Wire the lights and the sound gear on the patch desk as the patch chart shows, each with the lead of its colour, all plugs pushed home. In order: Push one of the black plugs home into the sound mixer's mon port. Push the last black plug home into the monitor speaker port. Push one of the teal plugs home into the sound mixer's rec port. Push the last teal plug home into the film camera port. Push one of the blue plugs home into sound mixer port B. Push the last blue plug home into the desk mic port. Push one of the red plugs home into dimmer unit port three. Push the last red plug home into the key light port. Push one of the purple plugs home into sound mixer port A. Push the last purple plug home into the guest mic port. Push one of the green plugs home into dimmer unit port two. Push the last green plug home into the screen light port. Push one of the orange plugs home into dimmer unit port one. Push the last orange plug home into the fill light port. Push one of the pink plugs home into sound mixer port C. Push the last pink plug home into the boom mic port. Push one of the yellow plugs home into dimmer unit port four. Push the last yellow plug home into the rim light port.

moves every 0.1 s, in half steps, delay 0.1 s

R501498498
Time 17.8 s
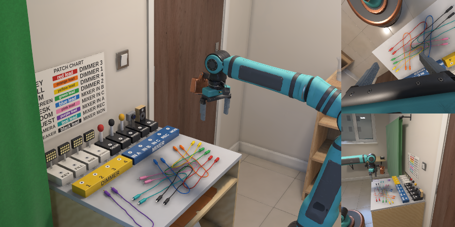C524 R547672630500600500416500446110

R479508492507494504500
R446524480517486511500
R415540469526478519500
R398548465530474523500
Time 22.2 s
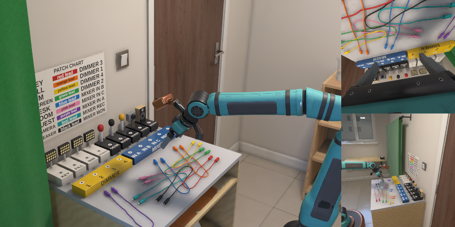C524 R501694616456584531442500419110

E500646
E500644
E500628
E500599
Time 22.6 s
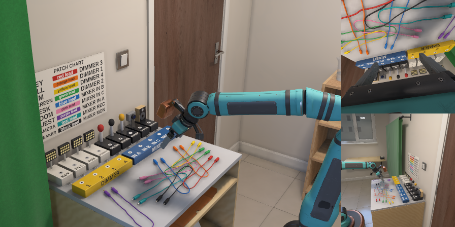C524 R501694616456584531442500419110

E500561
hold
hold
hold
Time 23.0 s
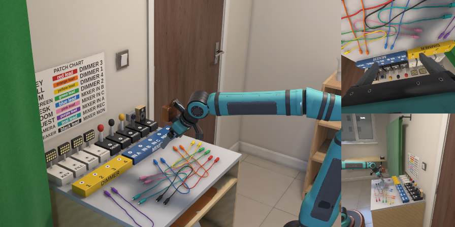C524 R501694616456584531442500419110

hold
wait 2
R500504486495512493460
R496510471488524486460
R493518460483536480460
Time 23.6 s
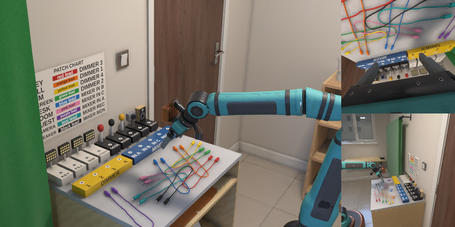C524 R501695614459586532438500421087

R493520455480540478460
R493520456477542477460
R492520455476540479476
R492520455475540480500
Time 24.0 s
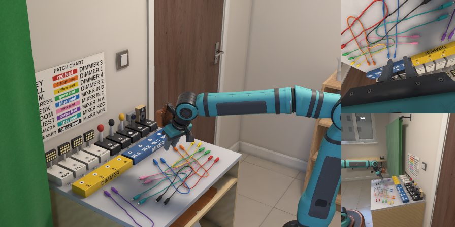C524 R500698607477593528422500437024

R491520454475540483500
R493520455474542484500
R493520455471542486500
R493520455470542488500
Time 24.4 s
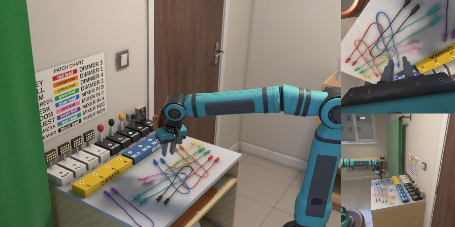C524 R498702600491598518410500457024

R493520455469540490500
R492518456470540490500
R492520455469540492500
R492518456469540493500
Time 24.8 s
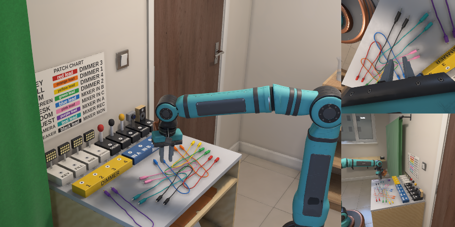C524 R496706593499600503402500478024

R491520455470542495500
R491518456470542499500
R490518457470542501500
R492518458468540503500
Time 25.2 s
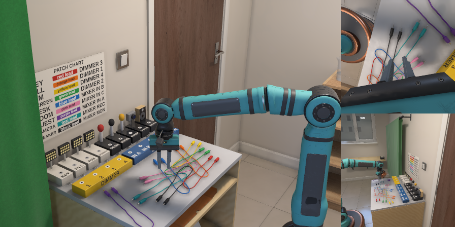C524 R495709586499599486400500502024

R491520458468540503500
R491520457468540504500
R490518457469540506500
R492520457469540510500
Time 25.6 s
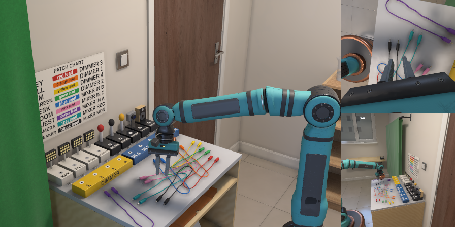C524 R493713579493595470403500524024

R492524459470540512500
R493534464473536513500
R494544472474530512500
R497548482478520510500
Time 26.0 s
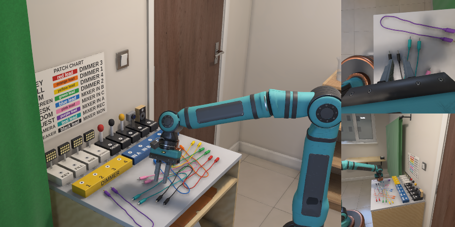C524 R491718573479588458410500543024

R499546489484510508500
R502534495489504506500
hold
R502508499
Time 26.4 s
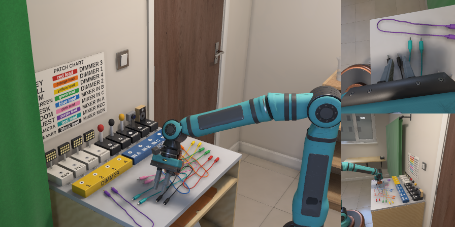C524 R491725572475584452412500548024

hold
hold
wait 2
R504510500
R504524500
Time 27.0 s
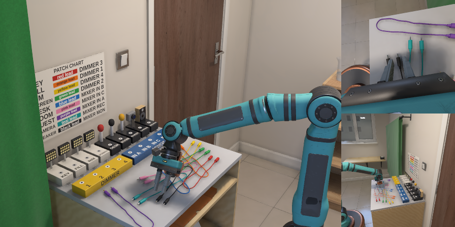C524 R491725572474584452412500548024

R504536500
R504538498
R504528498
R502518499
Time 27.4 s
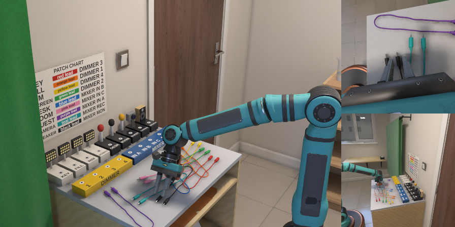C524 R491731572474584452412500548024

hold
hold
hold
hold
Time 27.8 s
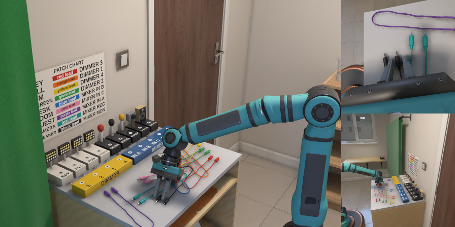C524 R491733572474584452412500548024

R502496499499500503476
hold
hold
R503498501500500500500
hold
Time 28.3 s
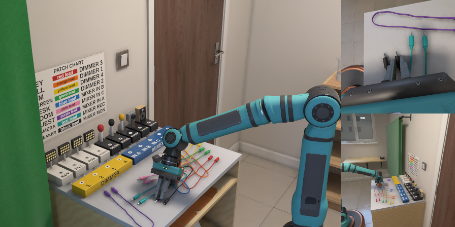C524 R491733572474584452412499548012

hold
hold
hold
hold
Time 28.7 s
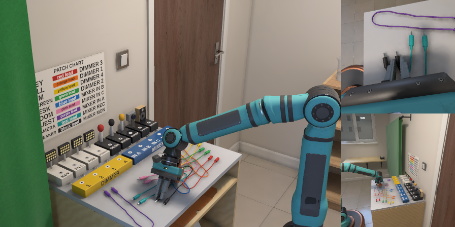C524 R491733572474584452412500547012

hold
R504472498505500497500
R504444500512498493500
R507404505521496489500
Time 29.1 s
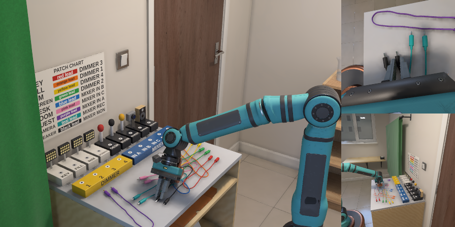C524 R491731572474584453412500548012

R511380517529490487500
R519370531533482485500
R526372543535472484500
R533384555533466486500
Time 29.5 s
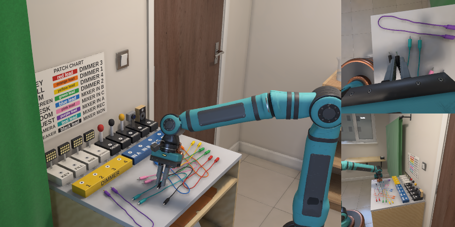C524 R493713575483592465409499542012

R538396562532462488500
R541404568531460491500
R543408568531458492500
R543410569531458494500
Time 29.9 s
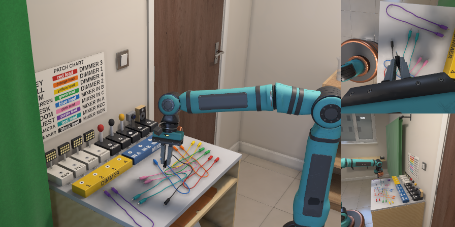C524 R498697584495598480403499522012

R542410569532458496500
R542410569530458498500
R541408567530456500500
R537398561530456501500
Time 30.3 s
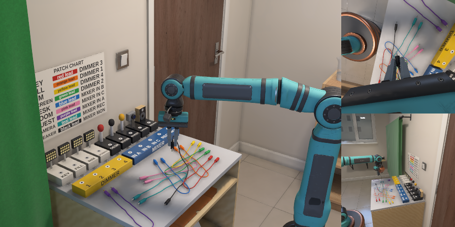C524 R504683595499600496400499499012

R534386555530456503500
R528370543528458505500
R521358532525460506500
R514350518523464507500
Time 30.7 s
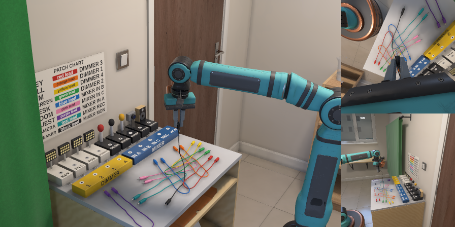C524 R509664604497599511403500475012

R508348509521466508500
R506348502516466508500
R504346500516466508500
R504346500516468507500
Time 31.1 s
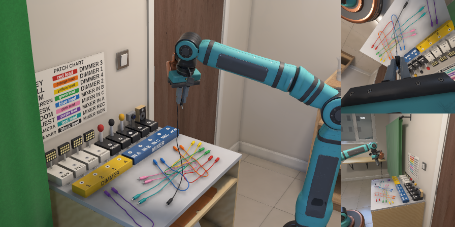C524 R510640606489597521410499457012

R503346499516468508500
R503348499516468509500
R502350501513468510500
R504360501512470511500
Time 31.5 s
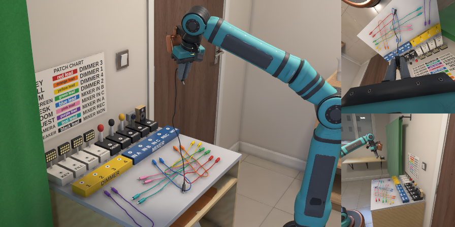C524 R510616606481595526419500441012

R503376500510474510500
R503404500509480508500
R501428499506484505500
R501458499
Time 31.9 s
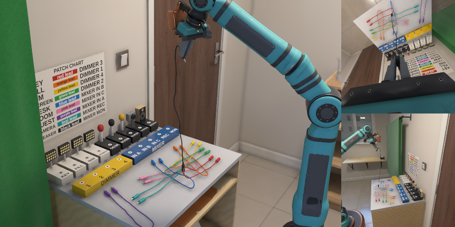C524 R511597606472592528428500431012

R501478499
hold
hold
hold
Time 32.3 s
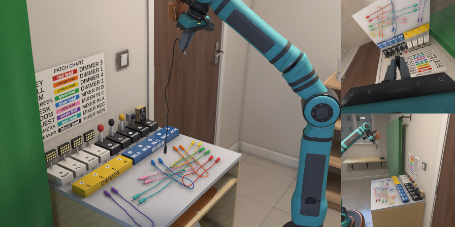C524 R511593606471591528430500428012

R503498500
hold
hold
hold
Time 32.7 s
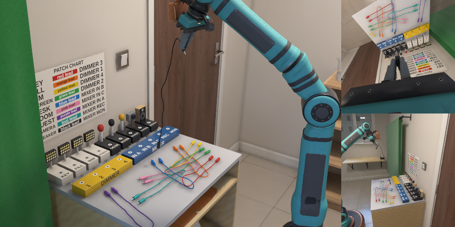C524 R510593606471591528430500428012

hold
hold
hold
hold
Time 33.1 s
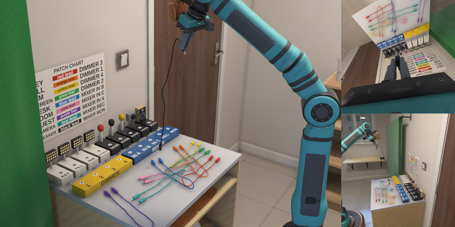C524 R510593606471591528430500428012

hold
hold
hold
hold
